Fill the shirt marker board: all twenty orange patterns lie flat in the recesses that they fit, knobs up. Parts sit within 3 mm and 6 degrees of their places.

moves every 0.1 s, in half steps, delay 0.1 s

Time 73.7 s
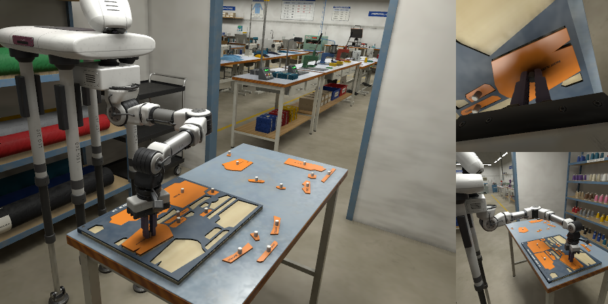C521 R449649464500600500424500435011e478588550

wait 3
R500500497
hold
R501504498
R500508500
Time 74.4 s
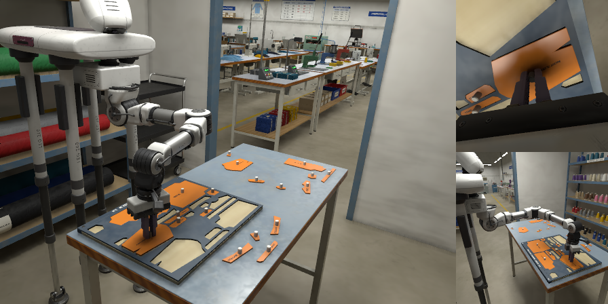C521 R449650464500600500424500435011e478588550

R500510500
R500506500
hold
hold
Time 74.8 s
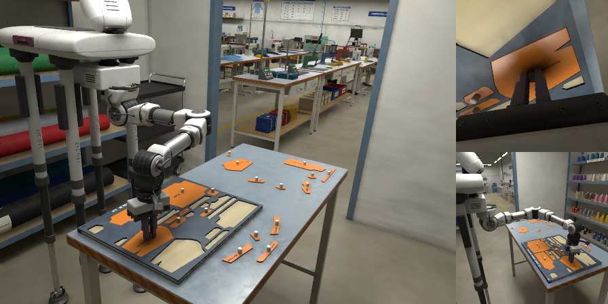C521 R449651464500600500424500435011e478589550

R500502500500498500523
hold
hold
hold
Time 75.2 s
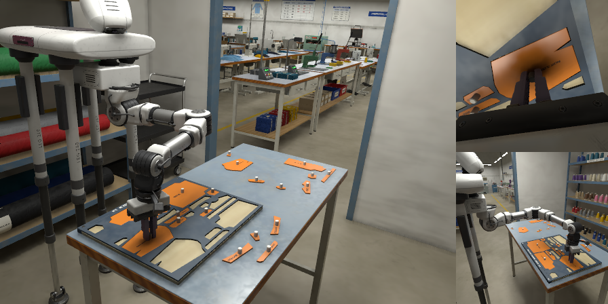C521 R449651464500600500425500434021e478589550

hold
hold
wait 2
R500474500e500496500
R502450501
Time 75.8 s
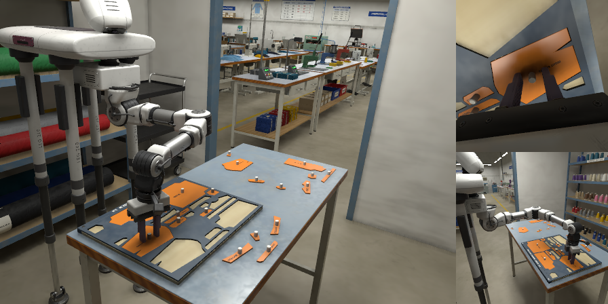C521 R449651464500600500425500434034e478589550

R508454515500498500500
R516468534500496500500
R530480564502490501500
R542486593500486500500
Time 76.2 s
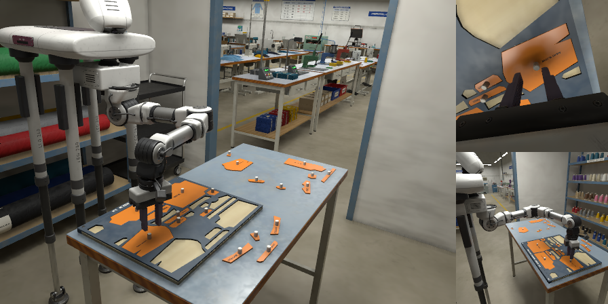C521 R452642469500600500426500433034e482585558

R548492608500484500500
R549496612500484500500
R551500613502482501500
R552500615502482501500
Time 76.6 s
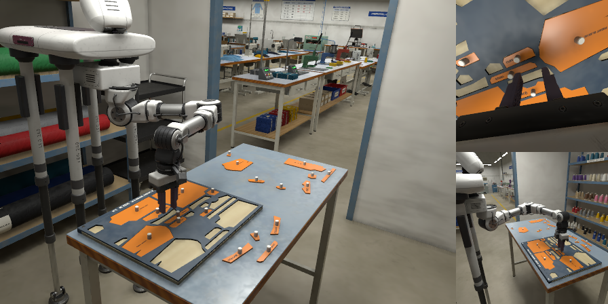C521 R462640493500600499435500424034e488583583

R552500612502482501500
R552500612502484501500
R551500613500484500500
R551500613500482500500
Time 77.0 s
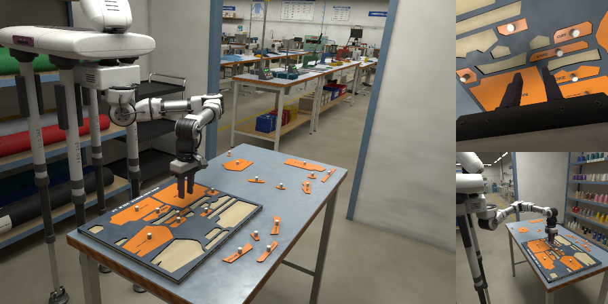C521 R474641518500600500445500416034e488583611

R551500613502482501500e468508619
R552500612502484501500e460508613
R552500612501484498500e454508605
R552498612501482498500
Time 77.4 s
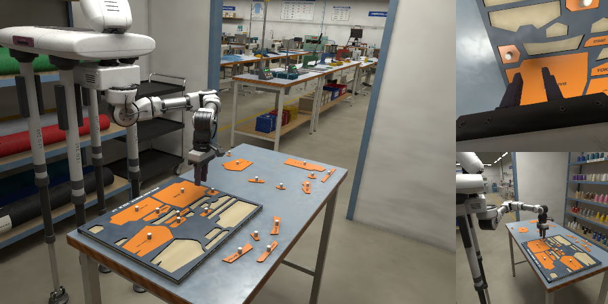C521 R485641543500600499457499410034e479585636

R552500612500482500500
R551502613502484501500
R551500613502484501500
R552500612500482500500
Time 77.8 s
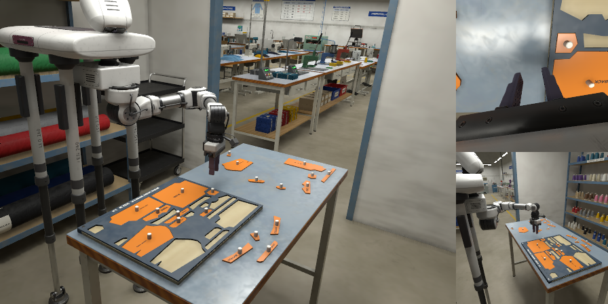C521 R496641567500600500469500405034e465586655

R552500612501482498500
R551502613501482498500
R551502613501484498500
R552504612500484500500
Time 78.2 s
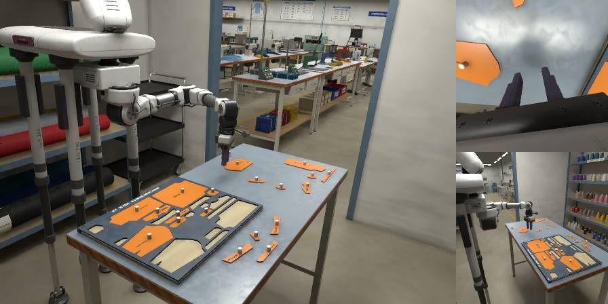C521 R507641592500600499482499402034e453587667

R552506609502482501500
R547508602503484500500
R533512575501488498500
R521516546
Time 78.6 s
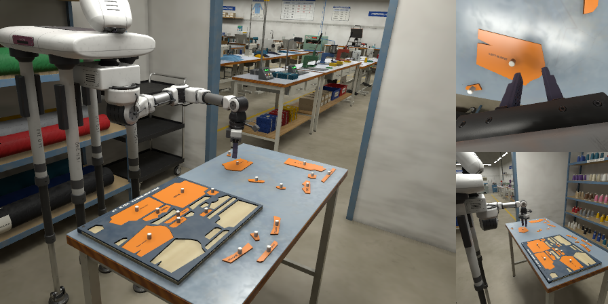C521 R518642615500600500494500400034e446588671

R510510522
R503502505501498498500
hold
hold
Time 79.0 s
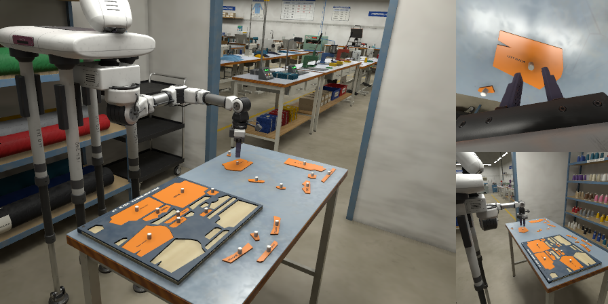C521 R520644619500600500496500400034e446589671

R503530500502500501500
R503556500e507534498
R503554500
R500534500501500498500
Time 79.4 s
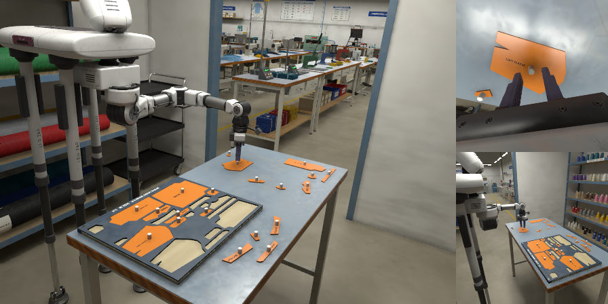C521 R520651619500600500496500400034e446594671

R498516499
hold
hold
R502500501500500500466
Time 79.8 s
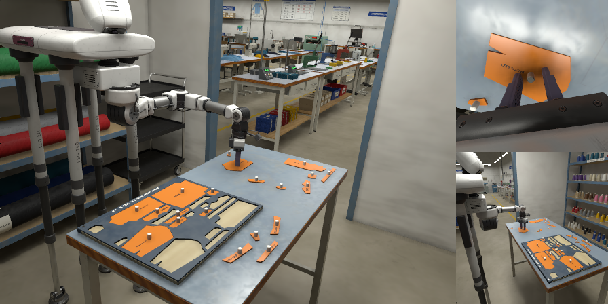C521 R520654619500600501496501400034e446595671

hold
hold
hold
hold
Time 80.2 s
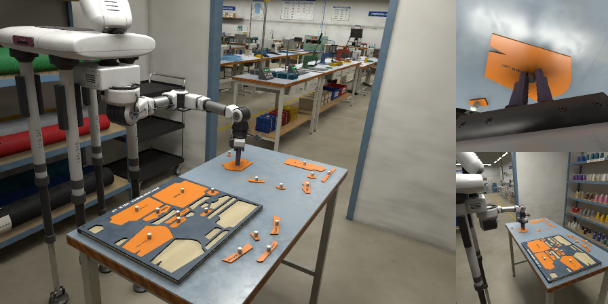C521 R520654619500600501496501400011e446595671

hold
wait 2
R500470500
R498442499
R494436485500492500500
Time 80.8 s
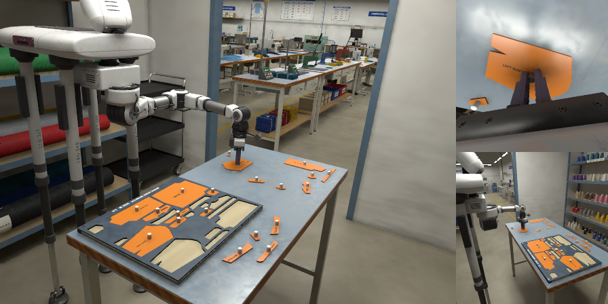C521 R520650619500600501496501400011e446591671

R490446465500480500500
R483462433502460501500
R475474403499444502500
R469486388499436502500
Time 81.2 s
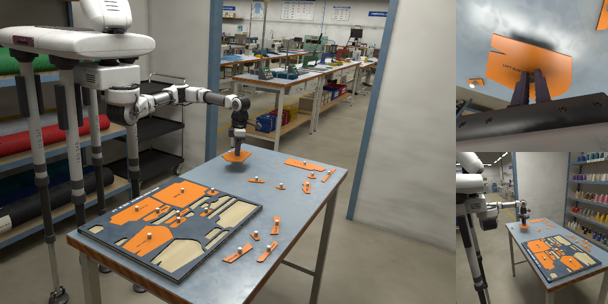C521 R517640609500600502518502402011e451586667

R467494384500434500500
R467498381500432500500
R467498381500432500500
R466498382500432500500
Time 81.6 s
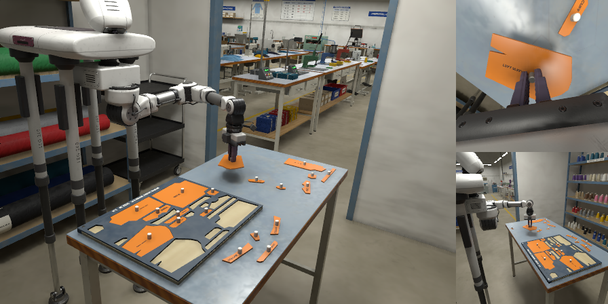C521 R510639583500600501563501422011e464582657

R466500382500430500500
R466500382500430500500
R467500384498432499500
R469500382498432499500
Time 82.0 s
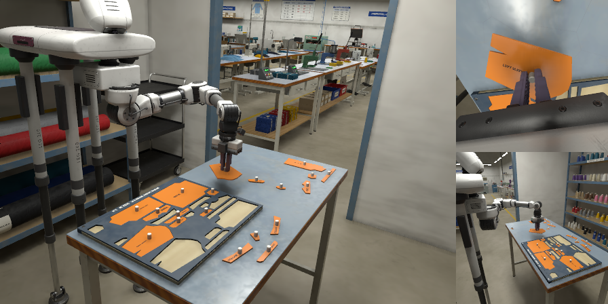C521 R503638557500600502593501464011e476578639

R467500384500432500500e547496404
R467500384500432500500e541494399
R467500384500432500500
R469498382498432499500
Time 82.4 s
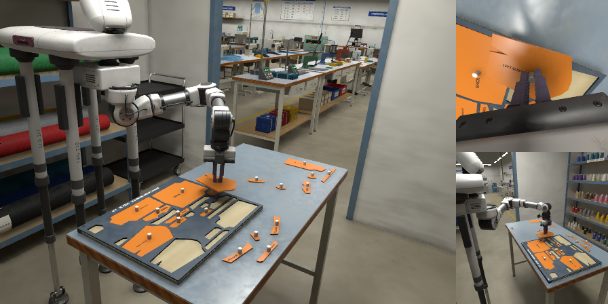C521 R496639531500600501599500514011e485576617

R469500382498430499500
R467500384500430500500
R467500384500432500500
R467500384501432498500
